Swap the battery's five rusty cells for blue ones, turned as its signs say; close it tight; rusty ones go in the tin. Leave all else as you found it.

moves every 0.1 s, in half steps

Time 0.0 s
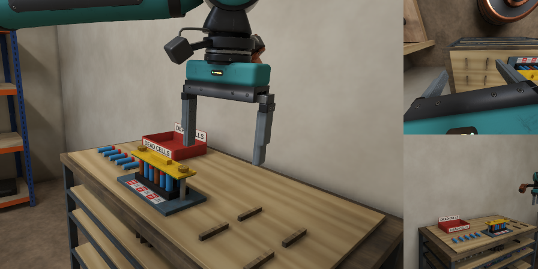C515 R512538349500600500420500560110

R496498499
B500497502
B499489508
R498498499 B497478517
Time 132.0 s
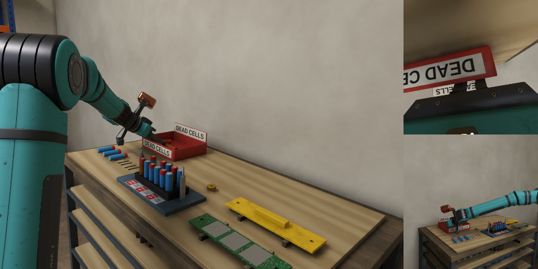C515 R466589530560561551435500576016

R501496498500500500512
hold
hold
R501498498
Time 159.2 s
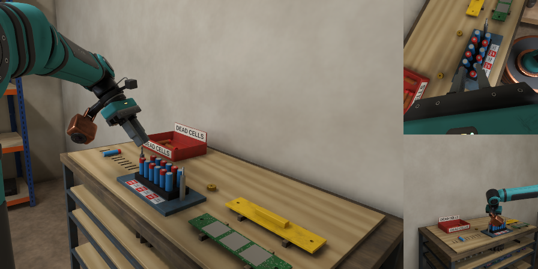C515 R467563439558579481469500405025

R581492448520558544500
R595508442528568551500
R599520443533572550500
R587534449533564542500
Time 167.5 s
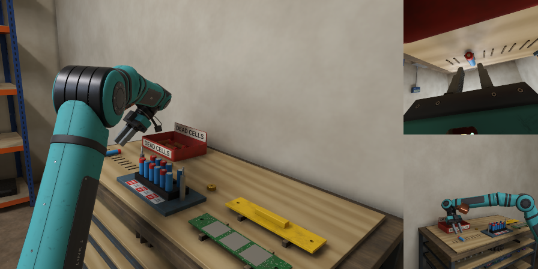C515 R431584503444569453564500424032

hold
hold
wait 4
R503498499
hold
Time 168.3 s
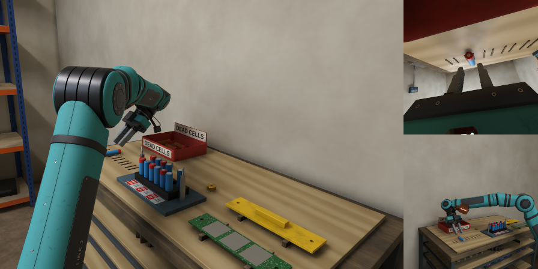C515 R431584502445568452565500424032

hold
R501512496
R500526494
R500538494
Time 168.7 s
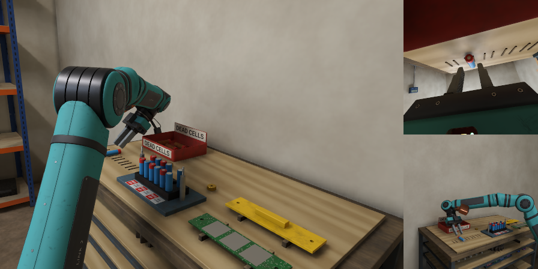C515 R431587502445568452565500424032

R500542494
R501530496
R501518498
hold
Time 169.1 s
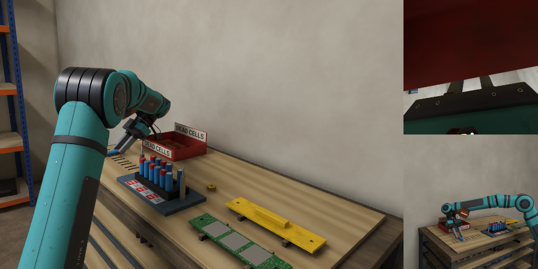C515 R431592502445568452565500424032

hold
hold
R501498498500500500475
hold
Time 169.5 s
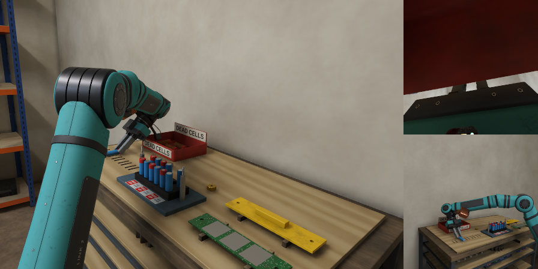C515 R431592502445568452565500424017

hold
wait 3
R501476496503500499500
R507450492503504497500
R521408471511514485500
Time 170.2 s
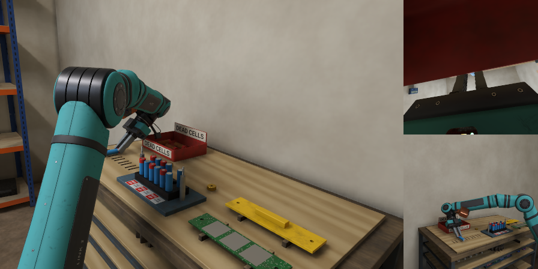C515 R431590502445569453565500424017

R541378448521528473500
R562360423529542459500
R575356406533550447500
R587372393532558437500
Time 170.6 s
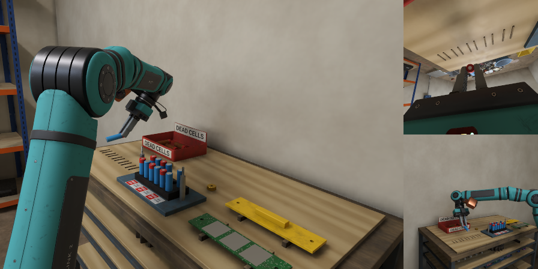C515 R438571493451582471550499414017

R599394382531564428500
R608426374526566422500
R612456367521568419500
R614480361511568416500
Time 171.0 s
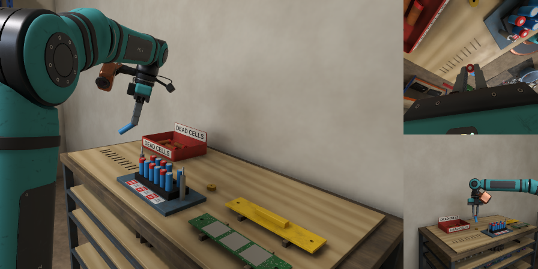C515 R454558475481598496518499402017

R615492358504570413500
R616496354495570413500
R615500351489570415500
R611502350480568416500
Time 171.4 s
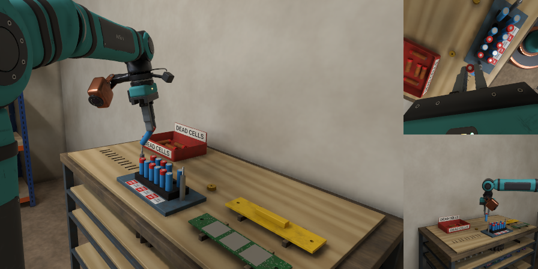C515 R471557453524597495481499402017

R605502350472566420500
R591502367471558432500
R572500390473548446500
R546498426480534462500
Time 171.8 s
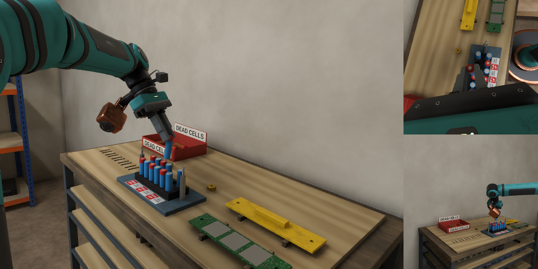C515 R486558432552580471451500413017

R526498458
hold
hold
hold
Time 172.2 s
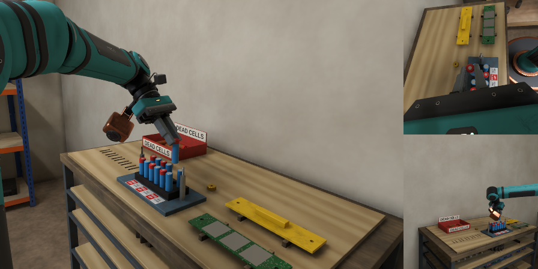C515 R489558427556573462444501417017

hold
R499524497
R499548497
R499570497
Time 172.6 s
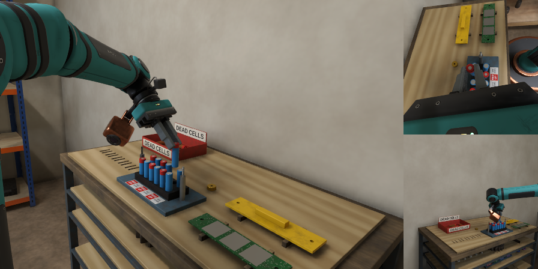C515 R489562427557573462444500417017

R499574497
R499556497
hold
hold
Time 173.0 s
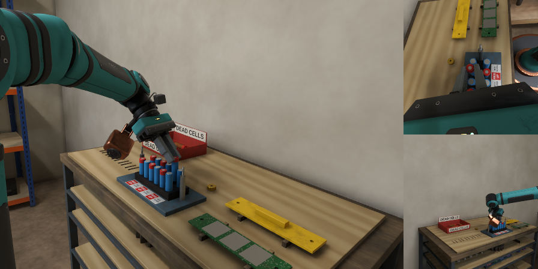C515 R489571427557573462444500417017

hold
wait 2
R499500497
R498504499
R498508499
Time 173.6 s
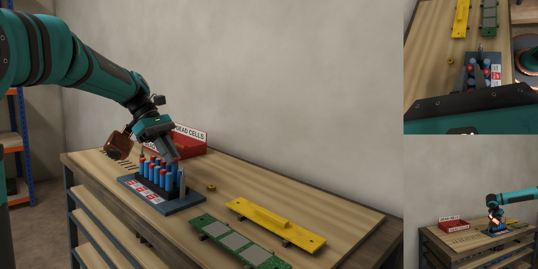C515 R489571427556573462444500417017

R498512499
R501512498
R501512498
R501512498
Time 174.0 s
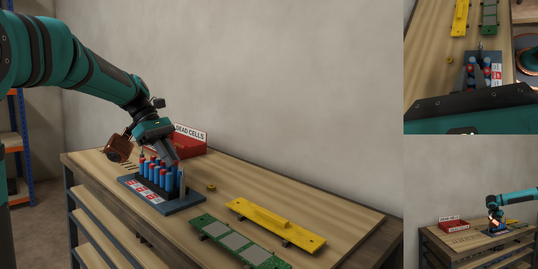C515 R489573427556573462444500417017

R499512497
R499510497
hold
hold
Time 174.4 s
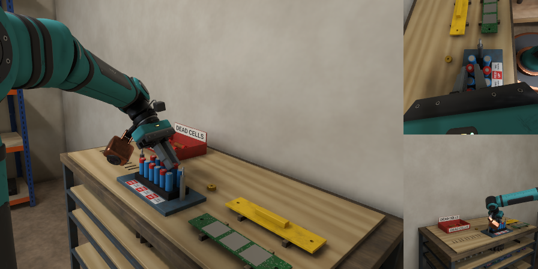C515 R489575427556573462444500417017

hold
hold
R501498498501500498510
R501498498501500498508
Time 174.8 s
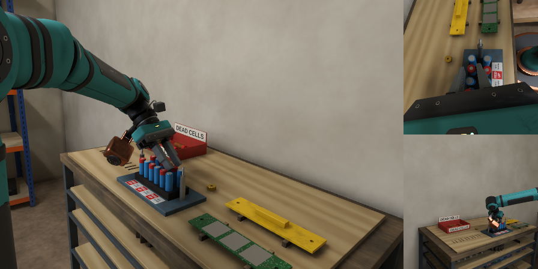C515 R489575427557573462444501417027

hold
hold
hold
hold
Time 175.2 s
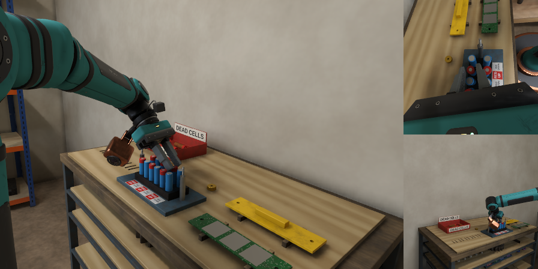C515 R489575427557573462444501417025

hold
hold
R499476497
R501450496501500503500
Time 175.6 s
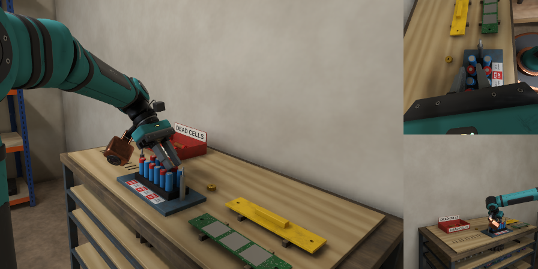C515 R489574427557573462444501417025

R510426480505502506500
R524418457509506513500
R546436420518510524500
R566462388524514532540
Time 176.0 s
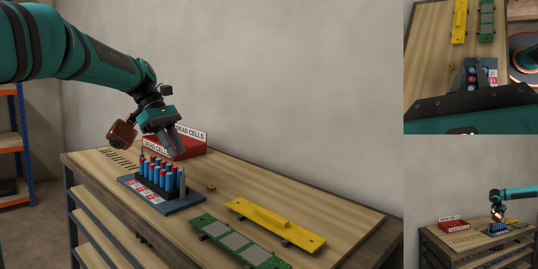C515 R493564421550579464441500419025

R575486372529516536540
R576498369531516537538
R572504376531516535500
R568512383530514532500
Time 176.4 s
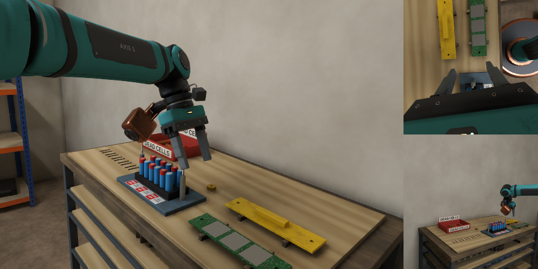C515 R505563401530592474434500425069

R566518388529514530500
R562530394527514529500
R561552397527514527500
R560570401527514527500
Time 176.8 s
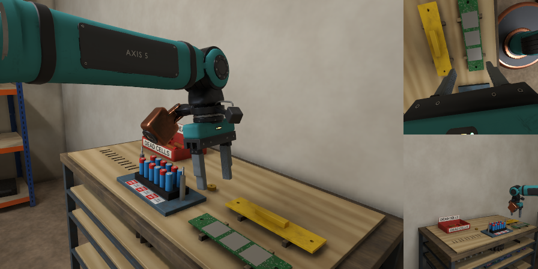C515 R513567387515598485430500429069

R557584404526512525500
R552586413523512522500
R541576429518510516500
R527552454512506510500
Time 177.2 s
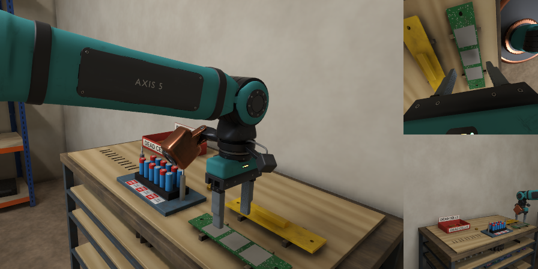C515 R522581373501600498425500434069

hold
hold
hold
hold
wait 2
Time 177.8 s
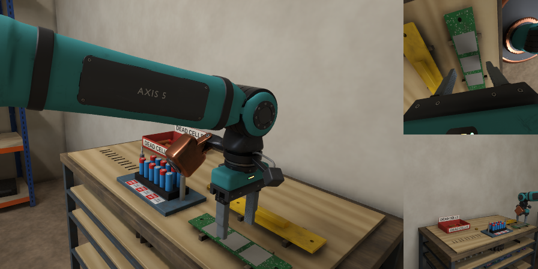C515 R523584371500600500425500434069

R499516497
R499532497
R499546497
R499550497
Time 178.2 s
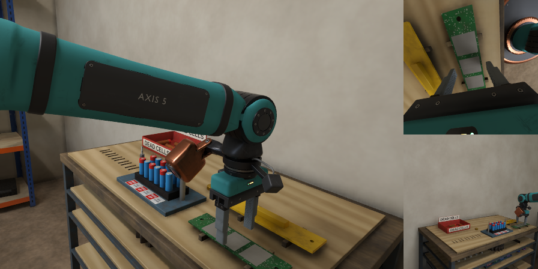C515 R523587371500600500425500434069

R500536500
hold
hold
R499500497
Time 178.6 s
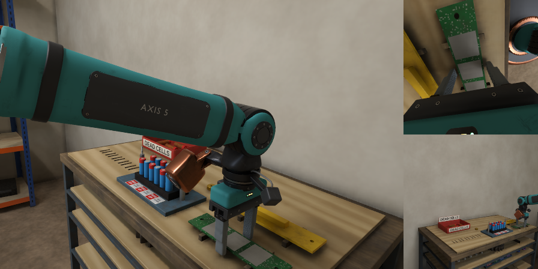C515 R523592371500600500425500434069

R499500497500502500481
hold
hold
hold
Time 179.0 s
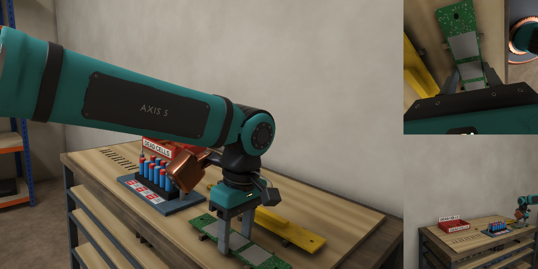C515 R523592371500600500424500435055

hold
R499498497500500500493
hold
R499498497500500500504
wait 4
R496476501
R484448505
R449406522
